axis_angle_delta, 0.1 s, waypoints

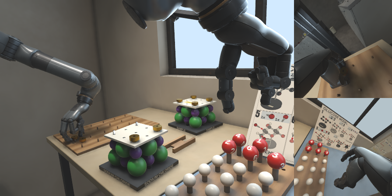R 502 -400 244, 0 0 -100, 92 -40 0, 40, tips 17 8 124, 27 84 125, 6 44 75, -13 40 67. L 398 270 26, 0 0 -100, 96 29 0, 38, tips 16 -20 123, 26 -74 124, 6 -74 124, -13 -40 67. Base. Camera 174 -570 329, 57 80 -20, 80 -59 -8

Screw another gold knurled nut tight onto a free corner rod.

right position: 0.0 0.0 0.0; rotation: 0.68 -0.72 0.13 0.4; gripper: 3.9; thumb: 0.0 0.0 0.0; index: 0.0 0.0 0.0; middle: 0.0 0.0 0.0; ring: 0.0 0.0 0.0
left position: 0.0 0.0 -0.2; rotation: -0.49 0.44 0.75 0.7; gripper: 3.8; thumb: 0.0 0.0 0.0; index: 0.0 0.0 0.0; middle: 0.0 0.0 0.0; ring: 0.0 0.0 0.0
base: 0.0 0.0 0.0
